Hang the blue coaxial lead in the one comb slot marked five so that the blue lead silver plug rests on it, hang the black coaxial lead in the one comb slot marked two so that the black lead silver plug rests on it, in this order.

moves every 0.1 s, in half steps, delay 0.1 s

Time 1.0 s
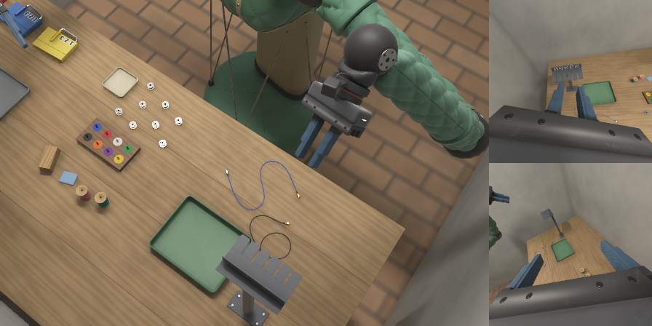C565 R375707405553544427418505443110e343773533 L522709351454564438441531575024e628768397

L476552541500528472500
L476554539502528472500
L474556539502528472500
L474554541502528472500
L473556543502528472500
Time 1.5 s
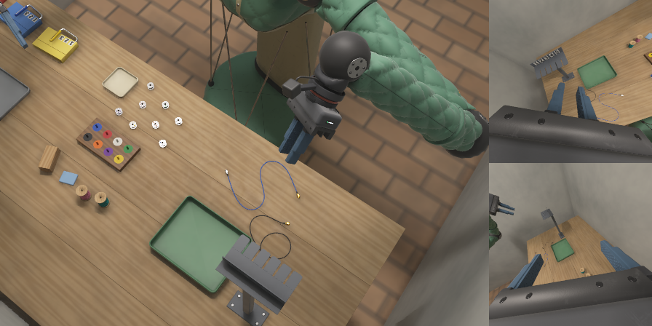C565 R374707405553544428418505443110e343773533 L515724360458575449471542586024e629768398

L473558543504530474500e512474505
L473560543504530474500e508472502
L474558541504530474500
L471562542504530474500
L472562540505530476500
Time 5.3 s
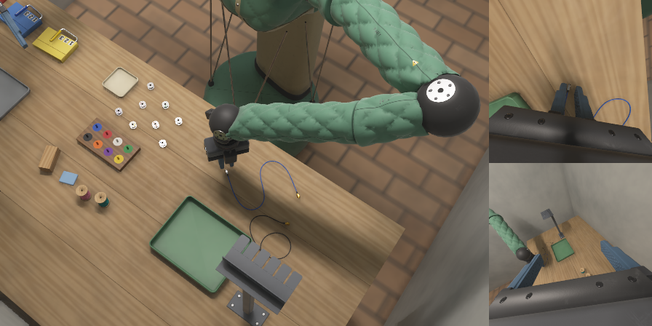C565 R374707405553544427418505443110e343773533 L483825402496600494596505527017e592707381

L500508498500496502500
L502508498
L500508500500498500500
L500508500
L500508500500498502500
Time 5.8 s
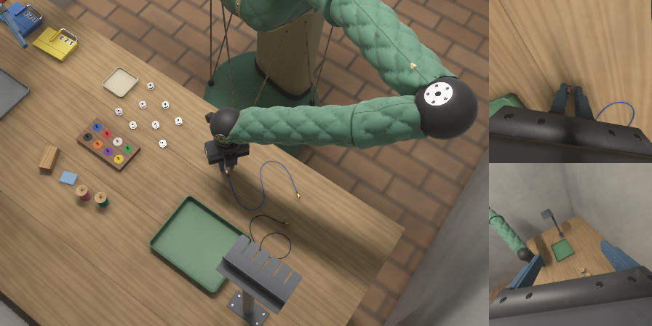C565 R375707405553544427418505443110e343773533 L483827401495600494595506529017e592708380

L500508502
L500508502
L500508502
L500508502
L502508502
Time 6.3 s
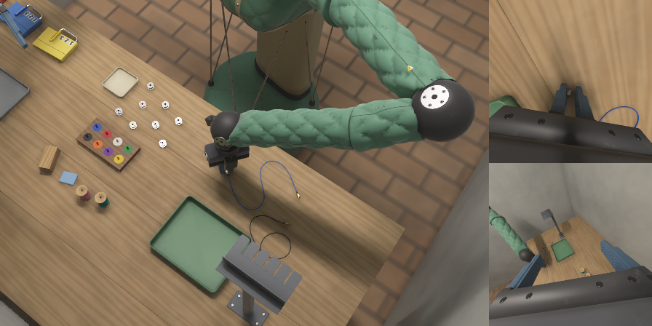C565 R374707405553544427418505443110e343773533 L483831401495600494595507530017e590709379

L502506502
L500496502
hold
hold
L502498504
hold
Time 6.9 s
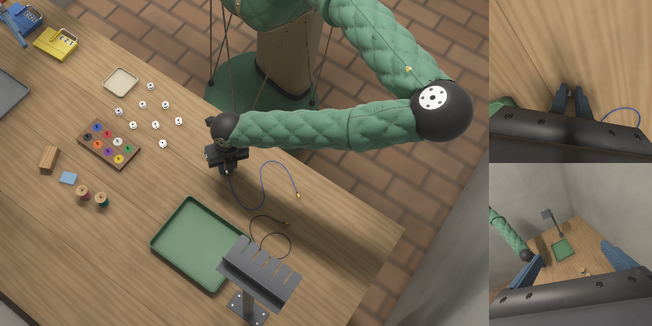C565 R374707405553544428418505443110e343773533 L483831401495600494595507530016e590709379

hold
L502496504500500500483
hold
hold
hold
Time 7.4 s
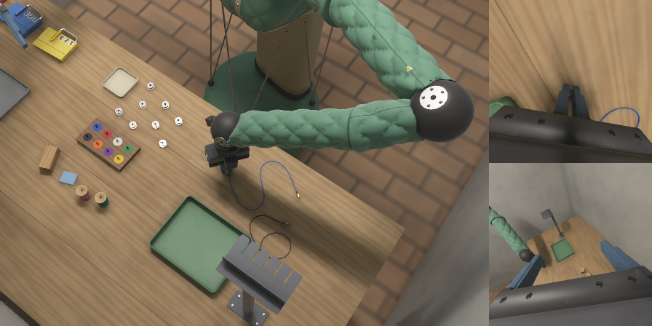C565 R374707405553544427418505443110e343773533 L483831401495600494595507530008e590709379

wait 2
L492474506
L481446509500498500500
L473418514504492506500
L469402516507486512500
L471404514511480519500
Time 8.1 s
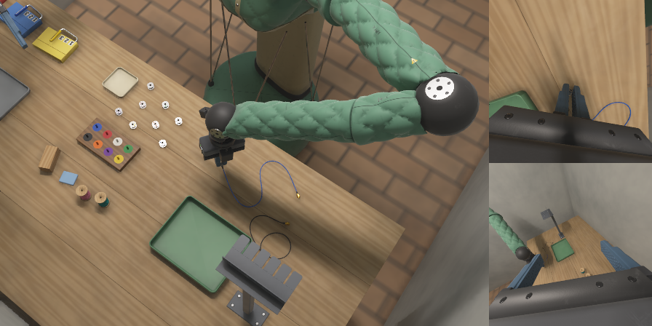C565 R374708405553544428418505443110e343773533 L479819403492600496594509534008e591705381

L473414512515474523500e553524515
L475420511515472525500e555536513
L477424511513472525500
L477422511513472523500
L479422509511472523500
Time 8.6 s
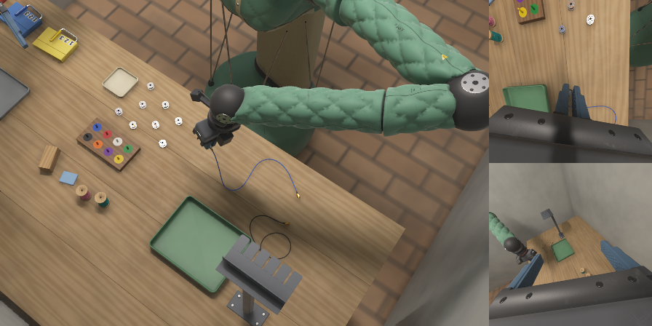C565 R375707405553544428418505443110e343773533 L471795405469595503578523559008e610713387

L480422507511472525500
L482420507511470525500
L484420505509470525500
L484418503509470523500
L486420499509470523500e518522507
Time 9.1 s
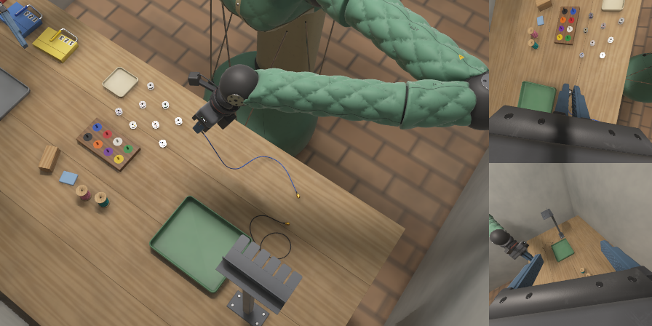C565 R375707405553544428418505443110e343773533 L466774406449586500553531579008e620720391

L488418495507470524500
L492420492507470524500
L497418486505470524500
L503420480505470524500
L508422472505470524500
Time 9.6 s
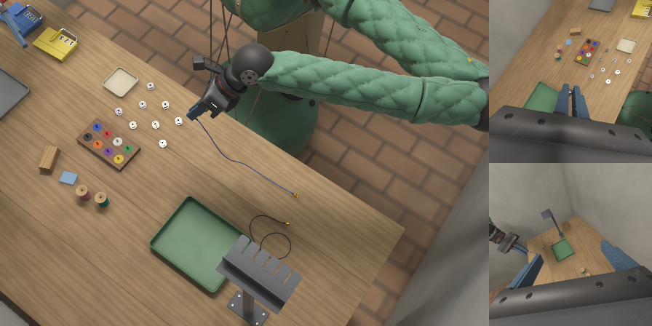C565 R374707405553544428418505443110e343773533 L465753402433573488521534592008e626729394

L514432463503470524500
L523440453503470524500
L531454446503470524500
L536464440501470524500
L540476436501470524500
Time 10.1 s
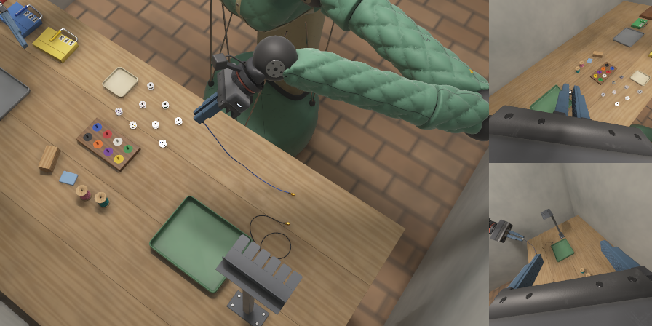C565 R374707405553544427418505443110e343773533 L471740390424559473491532594008e631744397

L542486434501470524500e517592523
L542496434498470526500e516592529
L542502434498470526500
L544506434498470526500
L544510434496470528500
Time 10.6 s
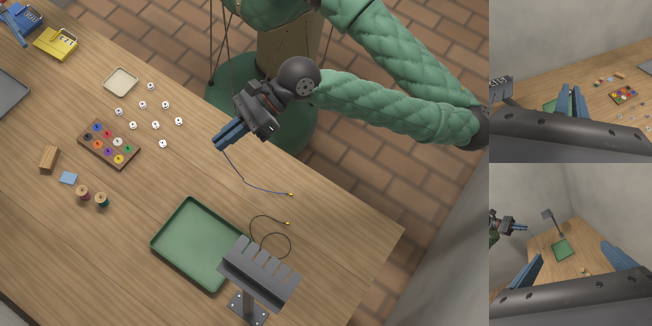C565 R374707405553544427418505443110e343773533 L483739370423540450457525587008e635777406

L542514434496470528500
L540518434496472528500e500584538
L538518436496472528500
L538522436496472528500
L538524432494474530500
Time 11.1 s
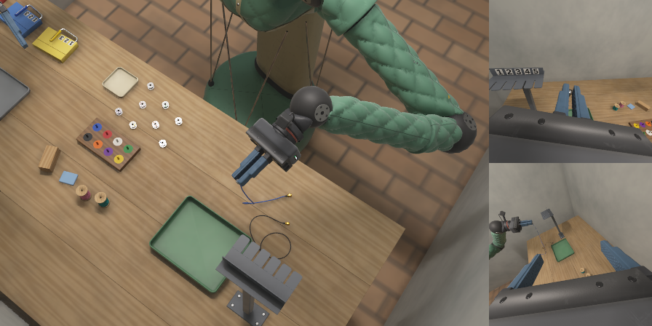C565 R375707405553544427418505443110e343773533 L492744354430521432433514573008e635797414

L536526430494476528500e466592534
L532528430497480524500e466574526
L526522433497486516500e471554516
L513516445497492510500e476530503
L502508460
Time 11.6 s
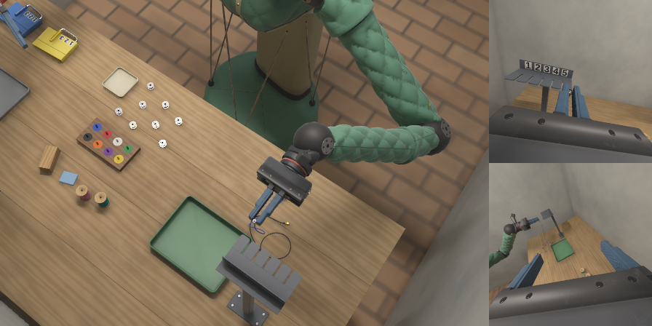C565 R374707405553544427418505443110e343773533 L500752333440505420420500560008e627820423

L499502480
L498498494
hold
hold
hold
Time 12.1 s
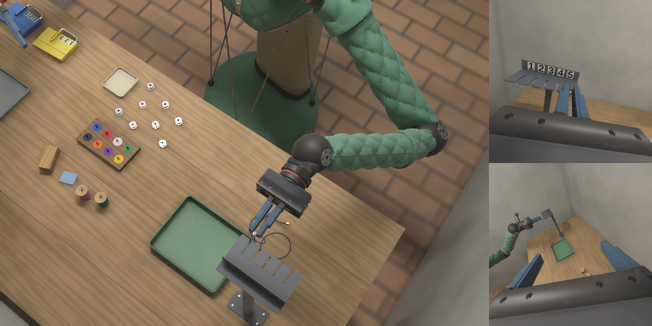C565 R374707405553544427418505443110e343773533 L500753330441505420420500559008e626820422

hold
hold
hold
hold
hold
hold
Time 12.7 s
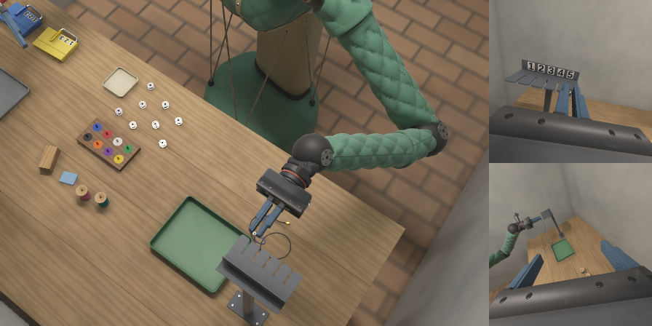C565 R374707405553544427418505443110e343773533 L500753330441505420420500560008e626820422

L500496504
hold
hold
hold
hold
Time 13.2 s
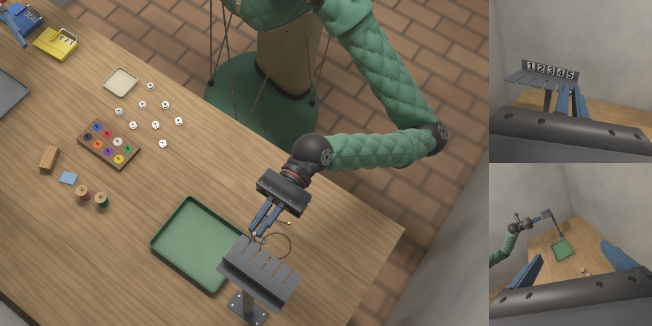C565 R374707405553544427418505443110e343773533 L500753330441505420420500560008e626820422

hold
hold
hold
hold
hold
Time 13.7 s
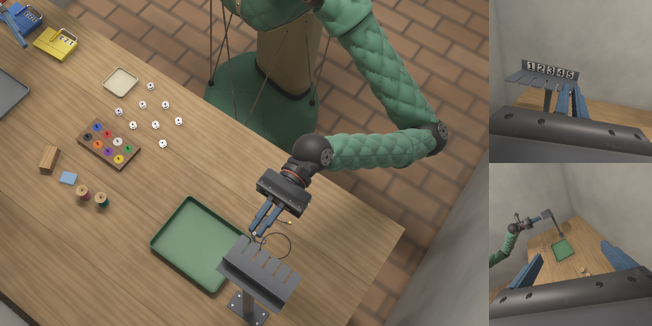C565 R374707405553544427418505443110e343773533 L500753330441505420420500560008e626820422

hold
hold
hold
hold
hold
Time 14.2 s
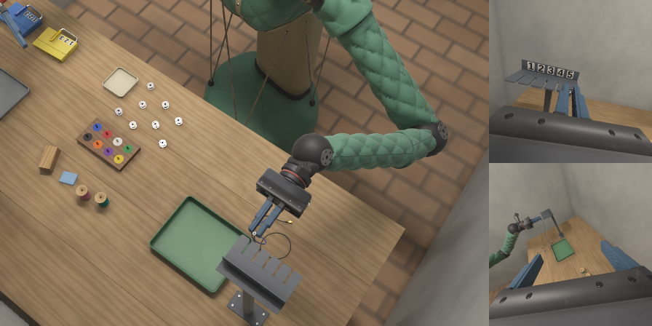C565 R374707405553544427418505443110e343773533 L500753330441505420420500560008e626820422

hold
hold
hold
hold
hold
hold
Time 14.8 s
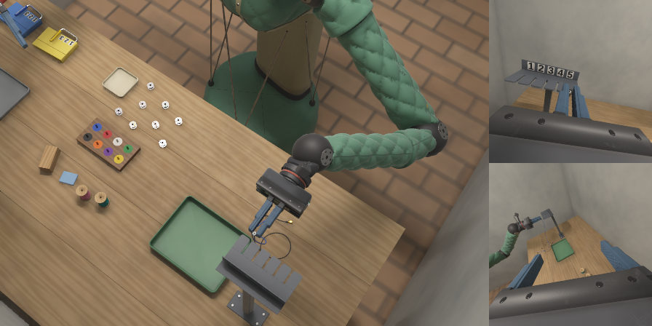C565 R374707405553544427418505443110e343773533 L500753330441505420420500560008e626820422

hold
hold
hold
hold
hold
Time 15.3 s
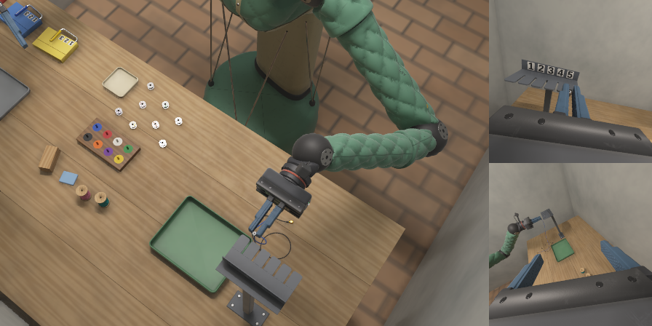C565 R374707405553544427418505443110e343773533 L500753330441505420420500560008e626820422

L498496498498500502500
L494496492
L492496492
L494494496
L496494496
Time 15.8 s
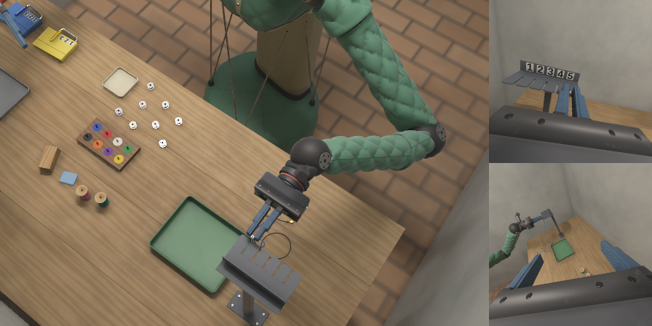C565 R374707405553544428418505443110e343773533 L499753328441504420420500560008e624820421

L496496496
L494496496
L494496496
L490496491e493490484
L489496489e491488481
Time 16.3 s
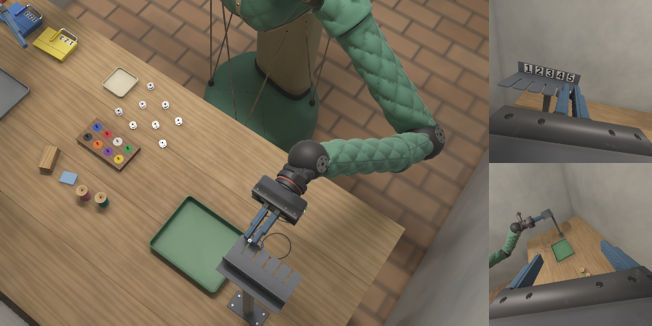C565 R374707405553544427418505443110e343773533 L497753326441504420420500559008e623819420

L489494487e489490481
L489496487e487492481
L491498489e489494483
L492496494e491496487
Le493496490
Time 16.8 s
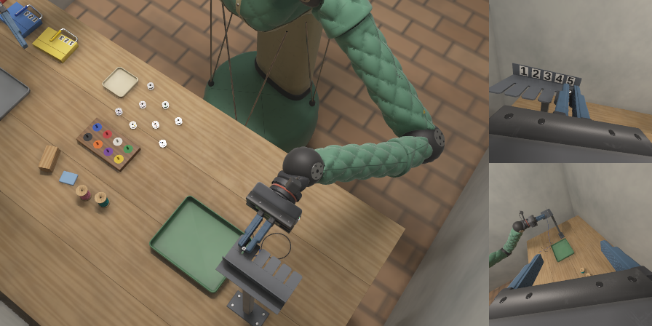C565 R374707405553544428418505443110e343773533 L494753322441504420420500559008e622817416

hold
hold
hold
hold
hold
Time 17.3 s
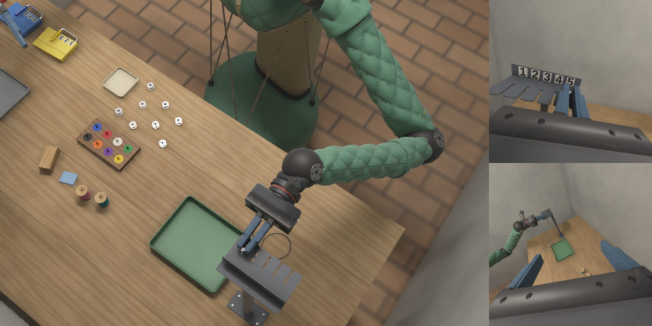C565 R374707405553544427418505443110e343773533 L494753322441504420420500559008e621817416

hold
L500498504
hold
L500500504
L500496504
hold
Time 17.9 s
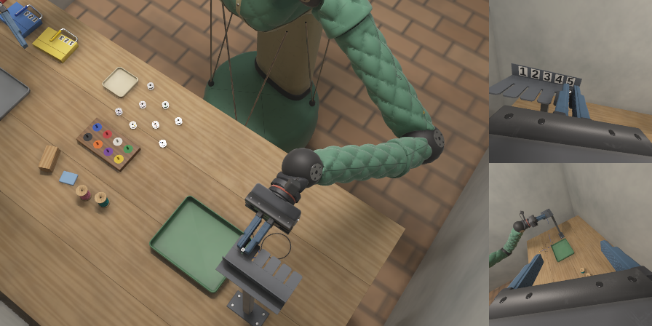C565 R374707405553544427418505443110e343773533 L494753322441504420420500559008e621817416

hold
hold
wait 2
L500494504500500500512
hold
hold
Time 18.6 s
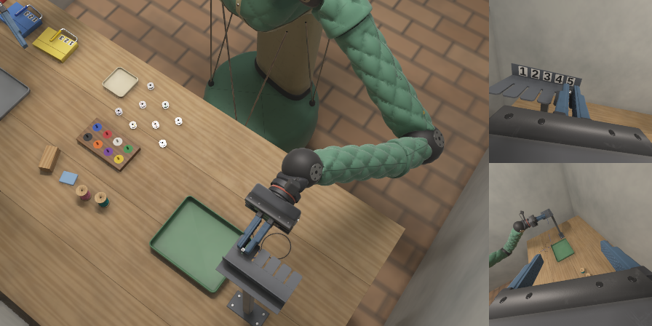C565 R374707405553544427418505443110e343773533 L494753322441504420419500559014e621817416

hold
hold
hold
hold
L515488523
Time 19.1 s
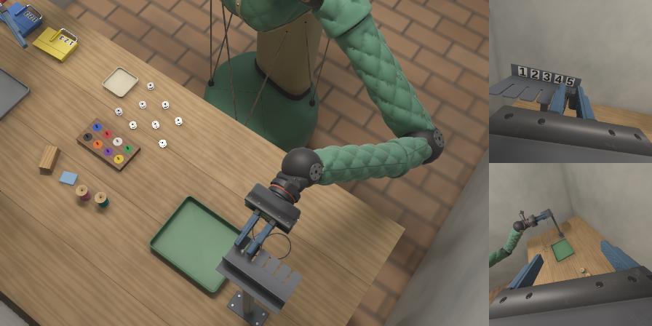C565 R374707405553544427418505443110e343773533 L494753322441504420420500559020e621817416

L532480542504498500500
L547486561514494499500e523498519
L554498567524488495500e525492517
L554516565531484492500e521492515
L549534557533482490500e516492509
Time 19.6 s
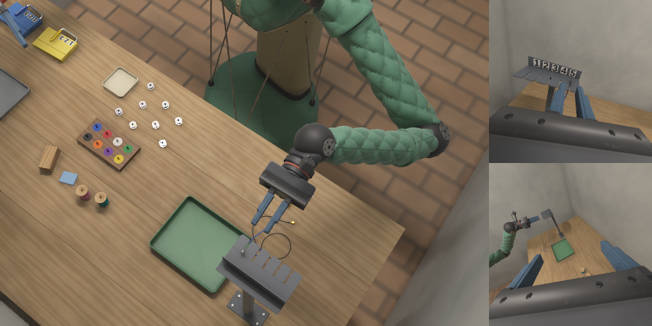C565 R375707405553544427418505443110e343773533 L504752334446515417416495554020e626818421

L541550545535482490500e514492505
L534558534535482492500e510492503
L529566524537482492500e508488498
L525570517535484492500e504486494
L519572513535484490500
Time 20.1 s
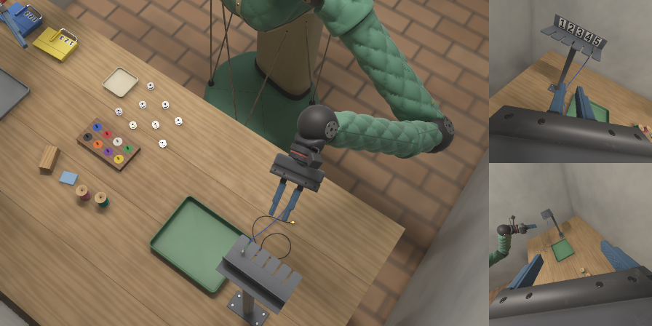C565 R375707405553544428418505443110e343773533 L514769344462547420408487536020e630817424

L514576509535482490500
L508576502535482490500
L506576496535482492500
L502574494535482492500
L498572492535484492500e488470465
